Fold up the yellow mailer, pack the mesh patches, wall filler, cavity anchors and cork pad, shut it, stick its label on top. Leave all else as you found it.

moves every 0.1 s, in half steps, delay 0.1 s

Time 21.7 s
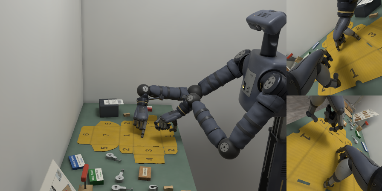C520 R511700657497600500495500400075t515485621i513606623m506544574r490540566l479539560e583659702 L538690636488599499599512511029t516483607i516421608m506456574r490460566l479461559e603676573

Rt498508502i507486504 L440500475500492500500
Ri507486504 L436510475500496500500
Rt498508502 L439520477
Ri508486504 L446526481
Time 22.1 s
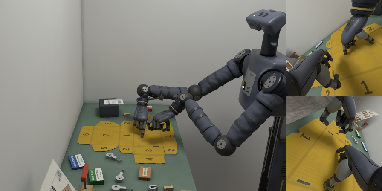C520 R511700657498600499495499400075t515484621i514605623m506544574r490540566l479539560e584659702 L527689631488599499598512518031t516485607i516421608m506456574r490460566l479461559e598673573

Rt498509502 L459528487
L476520493
hold
hold
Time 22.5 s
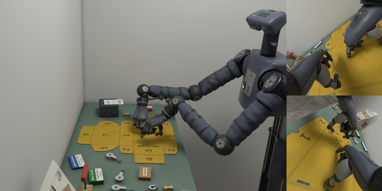C520 R511700657498600499495499400075t515484621i515605624m506544574r490540566l479539560e584659702 L520693628489599498598511518031t516485607i516421608m506456574r490460566l479461559e597671572

hold
Rt497508502
hold
L492506502
Ri508486504 L491508504
L491508504
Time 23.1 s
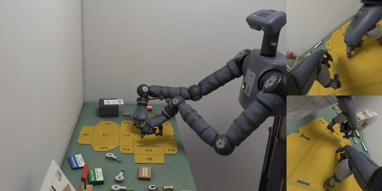C520 R511700657498600499495499400075t515484621i515605624m506544574r490540566l479539560e584659702 L520693628488599498598512518031t516485607i516421608m506456574r490460566l479461559e597671572

hold
hold
hold
Ri507486504 L499482506498502499500
Rt496508501 L507460511498504499500
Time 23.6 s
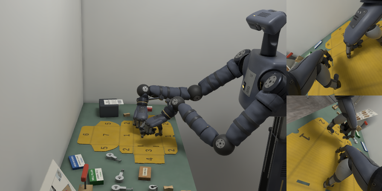C520 R511700657498600499494499400075t515485622i515605624m506544574r490540566l479539560e584659702 L519693628488599499598512518031t516485607i516421608m506456574r490460566l479461559e597671572

L528452519500508500500
R510556506 L551462524498512499500e503504495
Rt494508501 L569482528498512499500e516512493
L577504528498512499500e528522496
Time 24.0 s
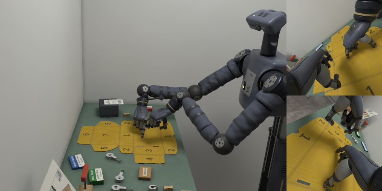C520 R511700657498600499494499400074t515485621i515606624m506544574r490540566l479539560e584659702 L527684632488599499598512512031t516485607i516421608m506456574r490460566l479461559e596671573

R510558506t496508501 L565528524499512497500e536524491
L546542517499512497500e533522485
Rt496509502 L527550509501510498500
R510560506 L516552505501510498500
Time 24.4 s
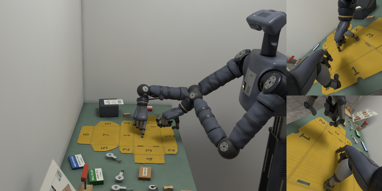C520 R511700657497600500494499400075t515485621i515606624m506544574r490540566l479539560e584659702 L542687636487599499599513504031t516485607i516421608m506456574r490460566l479461559e603676571

L512552503499508497500
L512552503498508499500
R510562506 L510550504500508500500
L505542503501508498500
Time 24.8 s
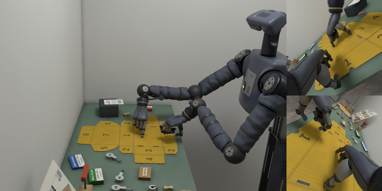C520 R511700657497600499494499400075t515484621i515605624m506544574r490540566l479539560e584659702 L547697637488599500599512497031t516485607i516421608m506456574r490460566l479461559e609679567

Rt496509502 L497532501
L487522502
L482514503
L480510502
